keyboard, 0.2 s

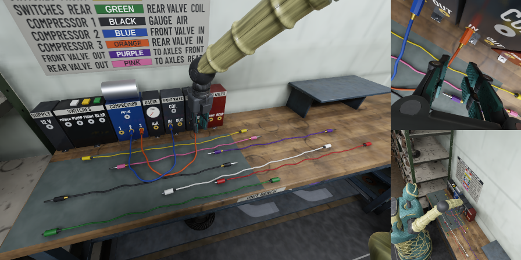R 13 409 548, -4 100 8, 89 0 46, 33. Head -4 39. Camera 499, 0 62 78, 100 0 0

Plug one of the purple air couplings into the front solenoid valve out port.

> d12 f1 s8 q8 z2
